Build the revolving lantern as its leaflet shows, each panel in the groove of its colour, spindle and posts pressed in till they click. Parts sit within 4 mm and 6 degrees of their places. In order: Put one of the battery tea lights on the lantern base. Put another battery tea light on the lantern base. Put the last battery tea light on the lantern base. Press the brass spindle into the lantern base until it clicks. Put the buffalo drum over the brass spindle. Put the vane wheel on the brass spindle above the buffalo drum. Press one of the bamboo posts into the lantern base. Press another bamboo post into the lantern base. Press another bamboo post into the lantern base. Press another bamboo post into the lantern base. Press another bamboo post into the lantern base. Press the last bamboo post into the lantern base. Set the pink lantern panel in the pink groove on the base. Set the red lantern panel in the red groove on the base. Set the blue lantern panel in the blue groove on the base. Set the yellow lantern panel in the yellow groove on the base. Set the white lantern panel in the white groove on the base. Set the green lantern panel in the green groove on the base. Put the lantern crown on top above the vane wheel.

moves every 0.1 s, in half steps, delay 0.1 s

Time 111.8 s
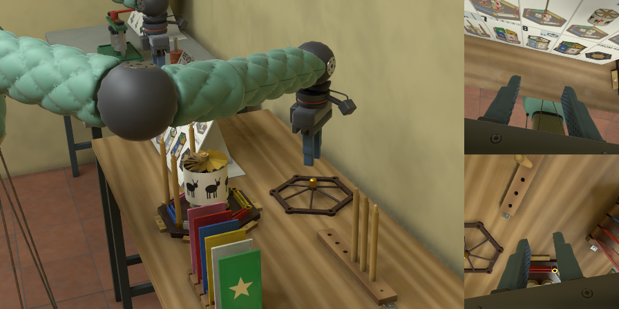C525 R538666589499600500454500411029e458589492 L442663731500600500532500405050e354597821

R585522464
R568542471e531518543
R536564484e524524537
R512576495e520532531
R497572501e515532526
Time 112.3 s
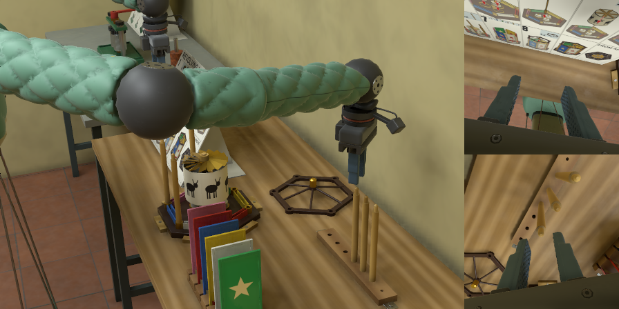C525 R558674580499600500454500411029e463592499 L442663731500600500532500405050e354596821

R495558503
R497530503
R496520501
R496510501
hold
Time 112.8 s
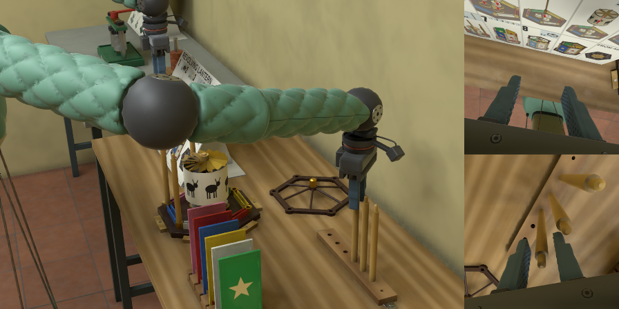C525 R558688580500600500454500411029e464597501 L442663731500600500532500405050e354597821

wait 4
R497494501
hold
hold
R496496501
hold
R497496501500500500471
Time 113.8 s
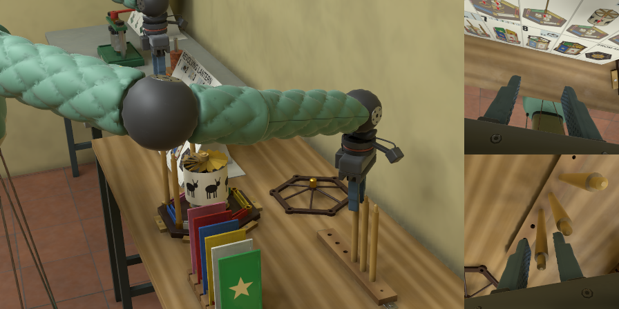C525 R558689580500600500454500411029e464597501 L442663731500600500532500405050e354597821

hold
hold
hold
R496492501
R496478501
R495462503
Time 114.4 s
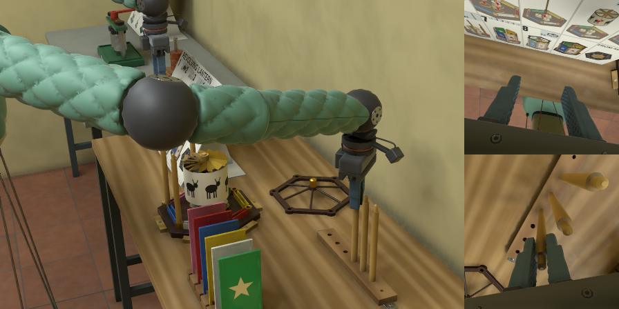C525 R558688580500600500454500411013e464597501 L442663731500600500532500405050e354597821

R491444510
R480434523
R462442549
R442460572e513488519
R432480584e520494529
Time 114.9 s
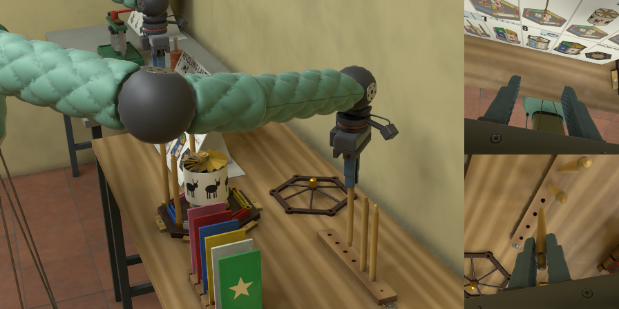C525 R554676585500600500454500411013e463593499 L442662731500600500532500405050e354597821

R430484589e521496532
R431490587
R429492587
R430490585
R430490585
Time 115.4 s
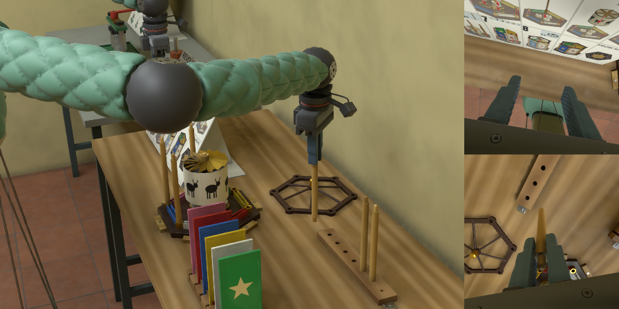C525 R535673610500600500454500411013e468591506 L442663731500600500532500405050e354597821

R430490585e529500549
R429490587e532500558
R431490587e531500556
R431492585
R430492585
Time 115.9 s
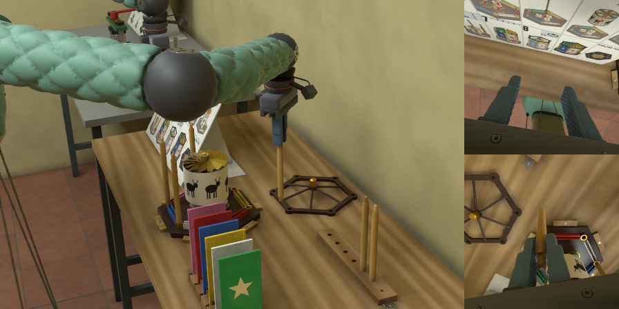C525 R519671630500600500454500411013e473590514 L442662731500600500532500405050e354596821

R431486585
R429490587
R432494584e529506574
R430502583e528510578
R440514571e524516572
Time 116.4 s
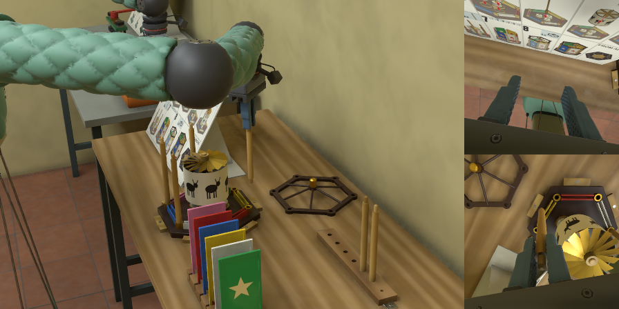C525 R500669654500600500454500411013e481591533 L442663731500600500532500405050e354596821

R455532551e518522558
R475540526e510530537
R491536510e505526518
R498524499
hold
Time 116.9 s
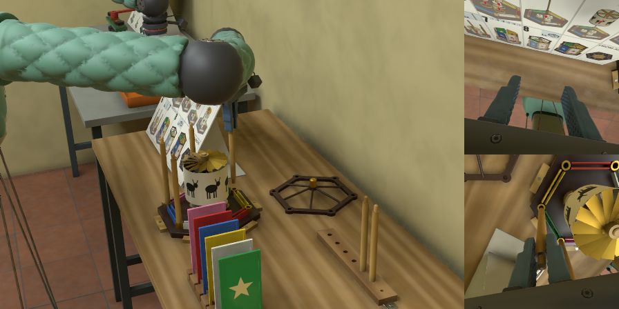C525 R492677664500600500454500411013e483595541 L442663731500600500532500405050e354597821

R497502497
hold
hold
hold
hold
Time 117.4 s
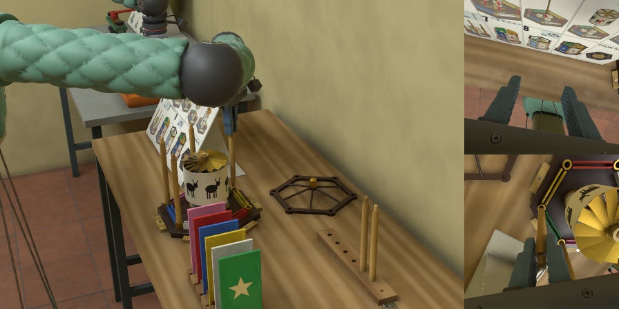C525 R492679664500600500454500411013e483596541 L442663731500600500532500405050e354597821

R500498494
R500498494
hold
hold
R499500497
R501504498
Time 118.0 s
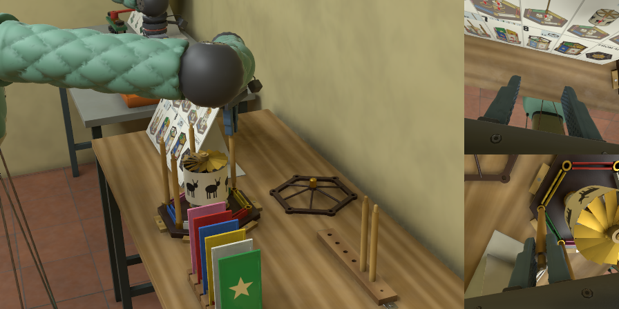C525 R492679664500600500454500411013e483596541 L442663731500600500532500405050e354597821

R500506500
R498508499
R499508497
R499508497
R499508497
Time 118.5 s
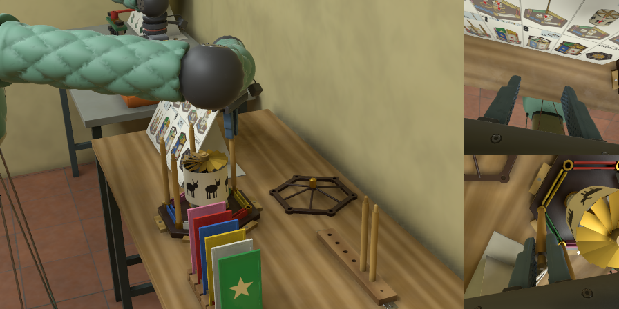C525 R492682664500600500454500411013e483597541 L442663731500600500532500405050e354597821

R499510497
R499510497
R499510497
R499510497
R499512497
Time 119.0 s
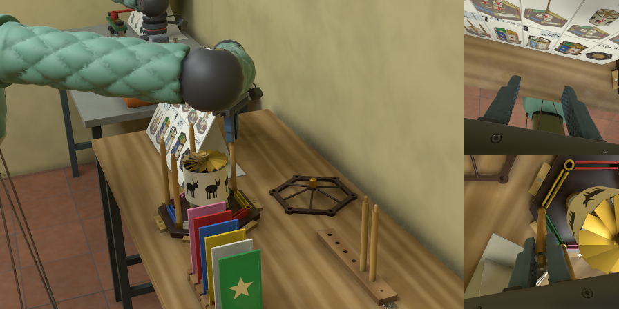C525 R492684664500600500454500411013e483599542 L442663731500600500532500405050e354597821

R499518497
R499522497
hold
hold
hold
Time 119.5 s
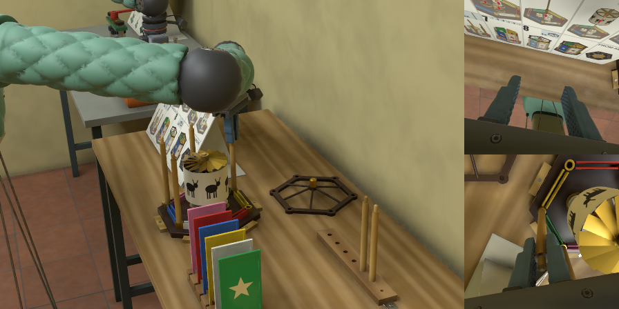C525 R492685664500600500454500411013e483600542 L442663731500600500532500405050e355597821

hold
R499508497
R499500497500500500516
R499498497
hold
hold
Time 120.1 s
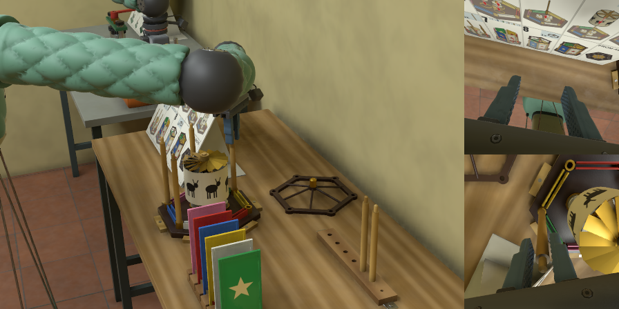C525 R493685664500600500454500411029e483600542 L442663731500600500532500405050e354597821

R495492496
R497480497
R497462497
R499436497
R502418494
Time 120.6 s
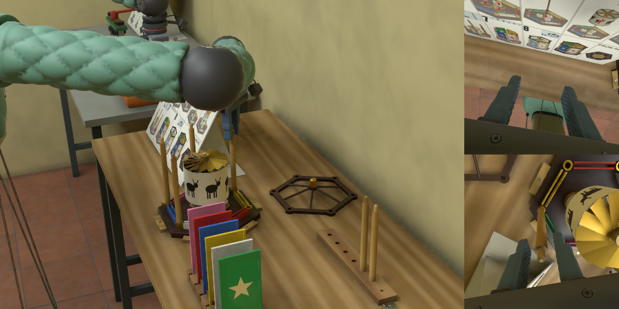C525 R492678664500600500454500411029e483596541 L442663731500600500532500405050e354597821

R512418481e498464487
R522434463e492468470
R542458440e486480452
R557480419e481492442
R566492410
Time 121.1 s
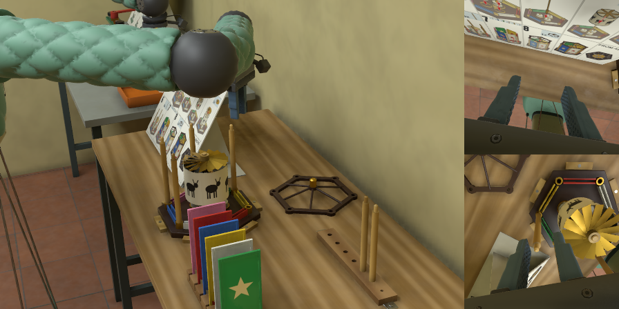C525 R501664653500600500454500411029e479589529 L442663731500600500532500405050e354597821

R564498409
R565500407
R565500407
R564500409501500498500e476504455
R564500409e479500460
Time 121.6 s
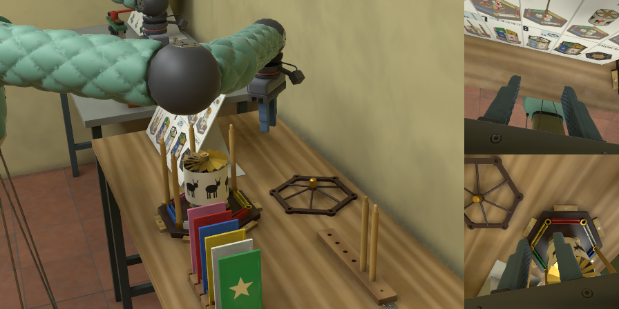C525 R516664632500600500454500411029e473589516 L442663731500600500532500405050e354597821

R564500409e480496464
R564502409
R565496411
R564502409
R563500411
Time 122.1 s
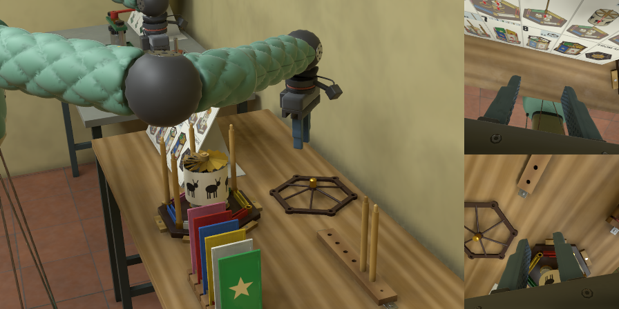C525 R535665606500600500454500411029e465589501 L442663731500600500532500405050e354597821

R563498411
R563498411e494502492
R563498411e499498497
R566500410
R560508414
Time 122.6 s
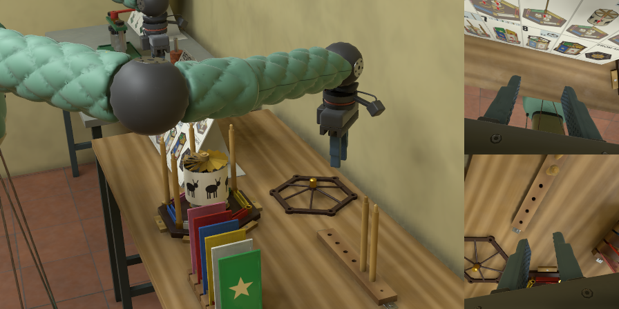C525 R551666585500600500454500411029e461588496 L442663731500600500532500405050e354597821

R549522429
R538542447
R522564471
R507576490
R497568501e517528526
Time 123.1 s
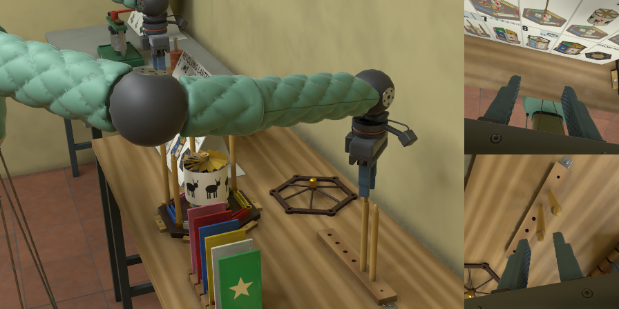C525 R561677570500600500454500411029e461593496 L442663731500600500532500405050e354597821

R495552503e519520527
R497534501
R497520501
R498506499
hold
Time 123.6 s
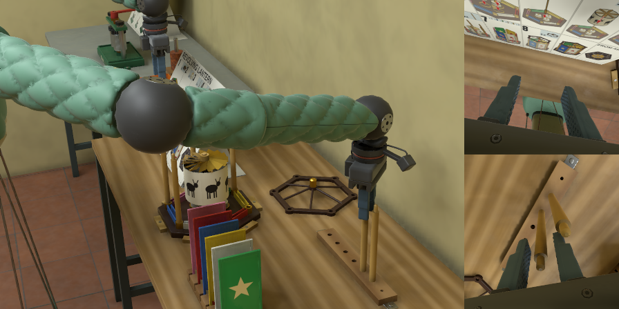C525 R562689570500600500454500411029e462597498 L442663731500600500532500405050e354597821

hold
R496496501
hold
R494496505
R494496506499502502471
hold
R497496503500500500500
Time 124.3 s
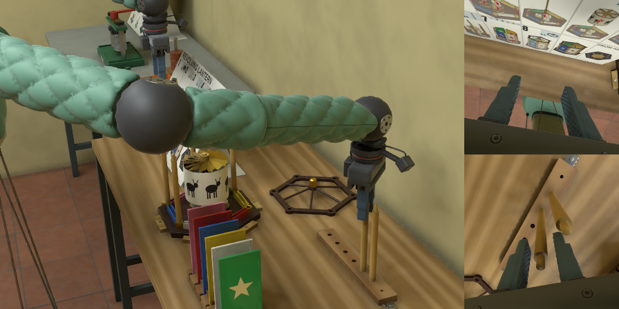C525 R561689571500600500453500412023e462597498 L442663731500600500532500405050e354597821

hold
R497492501
R497478501
R495460503
R485440508
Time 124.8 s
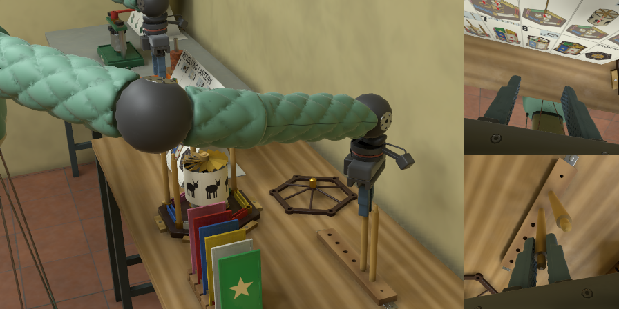C525 R561686571500600500454500411013e462597498 L442663731500600500532500405050e354597821

R469432520
R441440536
R415462551
R404480558e495494494
R400486565e500496500
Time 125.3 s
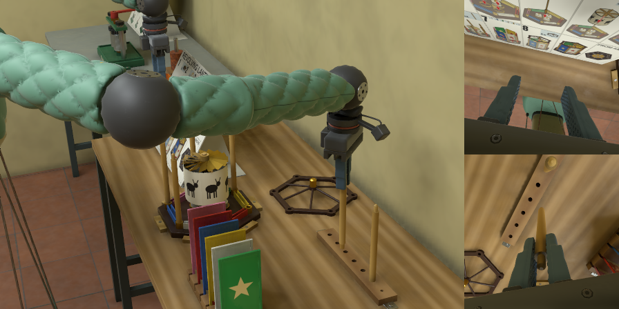C525 R548674579500600500454500411013e458592493 L442663731500600500532500405050e354597821

R398490565e500496500
R399492563
R398488565
R399490563
R399488563
